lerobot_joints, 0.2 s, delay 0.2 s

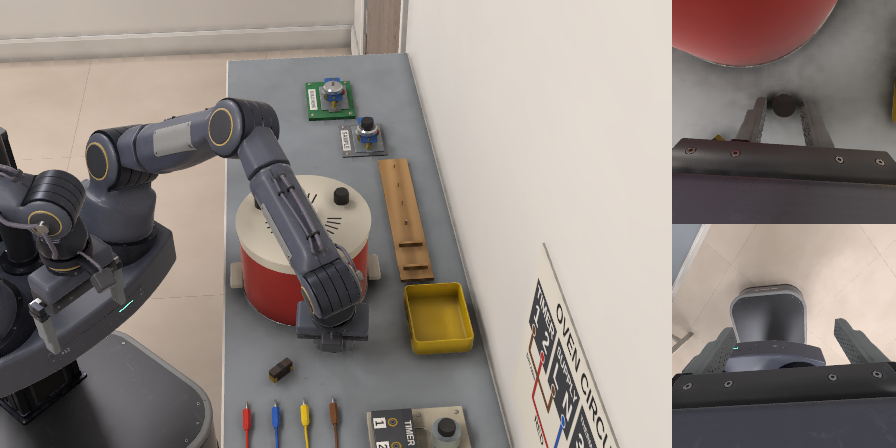R joints -21 8 10 103 -19 80 36, 357 -121 182, 0 0 -100, 0 -100 0, 110. L joints -6 58 12 55 -41 92 151, 579 178 19, -20 28 -94, 81 59 0, 38. Torso joints 370. Base. Camera 1182 -566 1164, -46 57 -68, 78 63 0
{"right_j1.pos": -20.9, "right_j2.pos": 8.2, "right_j3.pos": 9.7, "right_j4.pos": 102.7, "right_j5.pos": -18.8, "right_j6.pos": 80.3, "right_j7.pos": 35.6, "right_grip.pos": 100, "left_j1.pos": -5.9, "left_j2.pos": 58.4, "left_j3.pos": 12.0, "left_j4.pos": 55.3, "left_j5.pos": -41.2, "left_j6.pos": 91.7, "left_j7.pos": 150.6, "left_grip.pos": 35, "t1.pos": 369.5, "forward.pos": 0.0, "left.pos": 0.0, "turn_left.pos": 0.0}

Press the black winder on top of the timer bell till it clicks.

{"right_j1.pos": -20.9, "right_j2.pos": 8.2, "right_j3.pos": 9.7, "right_j4.pos": 102.7, "right_j5.pos": -18.8, "right_j6.pos": 80.4, "right_j7.pos": 35.6, "right_grip.pos": 100, "left_j1.pos": -5.8, "left_j2.pos": 58.0, "left_j3.pos": 12.1, "left_j4.pos": 56.0, "left_j5.pos": -41.3, "left_j6.pos": 91.0, "left_j7.pos": 150.8, "left_grip.pos": 15, "t1.pos": 369.5, "forward.pos": 0.0, "left.pos": 0.0, "turn_left.pos": 0.0}
